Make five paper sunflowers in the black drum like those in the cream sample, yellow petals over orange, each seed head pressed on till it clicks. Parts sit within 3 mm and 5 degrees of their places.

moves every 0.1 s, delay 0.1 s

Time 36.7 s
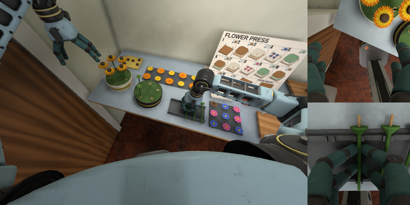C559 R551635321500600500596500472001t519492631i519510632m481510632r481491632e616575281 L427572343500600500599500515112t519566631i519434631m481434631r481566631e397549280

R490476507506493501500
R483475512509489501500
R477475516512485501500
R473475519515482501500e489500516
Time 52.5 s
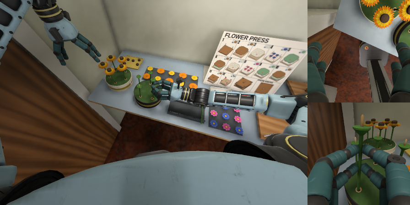C559 R502604329404504526526503597001t519494630i519511632m481510632r481492631e617571281 L427572343500600500599500515112t519566631i519434631m481434631r481566631e397549280

hold
hold
hold
hold
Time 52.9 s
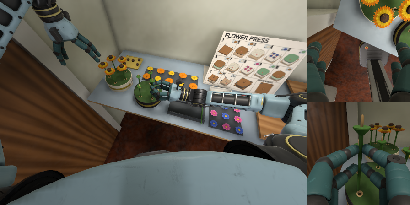C559 R501604329403500523523500597001t519494630i519511632m481510632r481492631e616572283 L427572343500600500599500515112t519566631i519434631m481434631r481566631e397549280

R500501499502500499500
R499503499504500498500
R499505499505500498500
R499506498
R500507498
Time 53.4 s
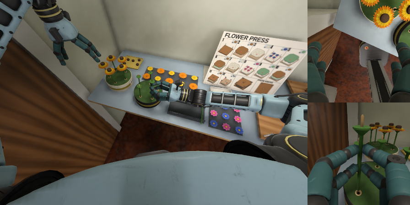C559 R501605329403501523523496597001t519494630i519511632m481510632r481492631e615573283 L427572343500600500599500515112t519566631i519434631m481434631r481566631e397549280

R500509498
R500513499
R500517499
R500520499
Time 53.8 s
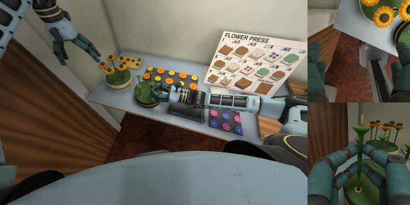C559 R501609329403501523523495597001t519494630i519511632m481510632r481492631e615574283 L427572343500600500599500515112t519566631i519434631m481434631r481566631e397549280

R500522499
R500520499
R500516499
R500510499
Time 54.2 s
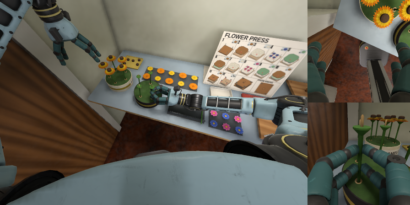C559 R501615329403501523523495597001t519494630i519511632m481510632r481492631e613577284 L427572343500600500599500515112t519566631i519434631m481434631r481566631e397549280

hold
hold
hold
hold
Rt500499500i500496498m500499499r500500501
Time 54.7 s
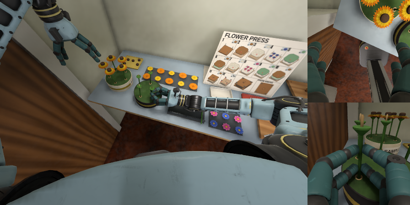C559 R501617329403501523523496597001t519494630i519511632m481510632r481492631e612578284 L427572343500600500599500515112t519566631i519434631m481434631r481566631e397549280

Rt499500500i500501500m500499500r500499500
R504499498t500498500i500502500m500502500r500498500
R508499497t500497500i500504500m500504500r500496499
R516498495499500499500t500492500i500507499m500509499r500492499
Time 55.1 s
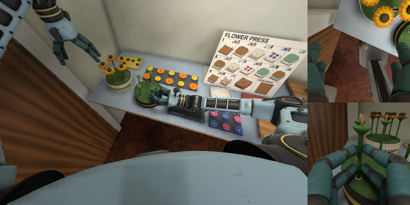C559 R501617329403501523523496597004t519492630i519513632m481511632r481490631e613578284 L427572343500600500599500515112t519566631i519434631m481434631r481566631e397549280

R523497494498502498500t500491501m500507499r500493500
R527496495495505494500i500503499m500504499
R527497497493508490500
R526497499490511487500t500499500i500499500
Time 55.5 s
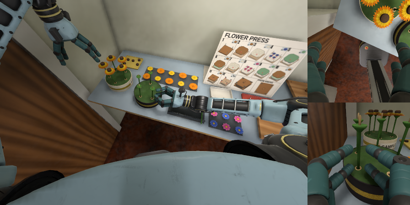C559 R508617328404506526526498597019t519484631i519518631m481518631r481483631e616574280 L427572343500600500599500515112t519566631i519434631m481434631r481566631e397549280

R525497501488513485500
R524497501486514484500
R524498501486514483500i500499500
R523498501486514483500
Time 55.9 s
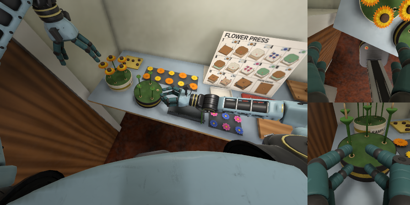C559 R516616329411525537540505592018t519483631i519518631m481518631r481483631e622567273 L427572343500600500599500515112t519566631i519434631m481434631r481566631e397549280

R523498501486514483500
R523498501486514483500
R523498502486514483500
R523498502486514483500
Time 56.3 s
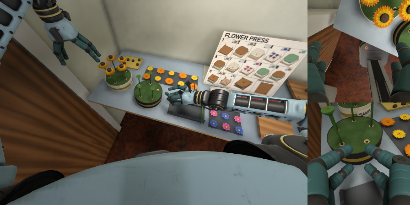C559 R524616330424547544555510583018t519483631i519517631m481518631r481483631e625561267 L427572343500600500599500515112t519566631i519434631m481434631r481566631e397549280

R522498502486514483500
R523498502486515482500
R523498502486515482500
R523498502486515482500
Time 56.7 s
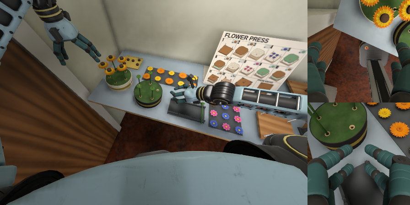C559 R532616331442567546569510572018t519483631i519517631m481518631r481483631e626558266 L427572343500600500599500515112t519566631i519434631m481434631r481566631e397549280

R522498503486514483500m500499500
R522497503486514483500
R522498503486514483500
R523499500487516485500
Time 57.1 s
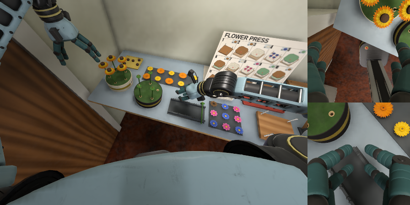C559 R540616332463583542581506559018t519483631i519517631m481517631r481483631e625559269 L427572343500600500599500515112t519566631i519434631m481434631r481566631e397549280

R524500496488518487500
R525501490489520491500
R526502486489522494500
R527503483490524497500
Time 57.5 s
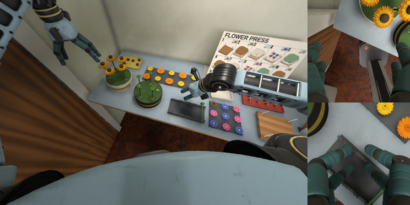C559 R548617330482592535591502541018t519483631i519517631m481517631r481483631e624560272 L427572343500600500599500515112t519566631i519434631m481434631r481566631e397549280

R527504481491525498500
R527504480491525499500
R527504480491525499500
R527504480491525499500
